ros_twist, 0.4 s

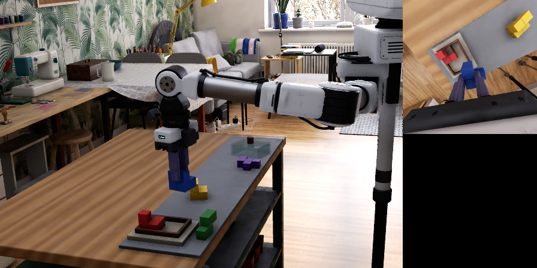R 739 241 1018, -2 -1 -100, -58 -82 2, 23. Base. Camera 687 1490 1466, 0 -96 -27, -100 2 -4

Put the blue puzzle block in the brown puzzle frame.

twist: {linear: {x: 0.052, y: 0.118, z: -0.067}, angular: {x: 0.01, y: 0.00, z: 0.56}}
gripper: {position: 0.013}
cmd_vel: {linear: {x: 0.000, y: 0.000}, angular: {z: 0.000}}
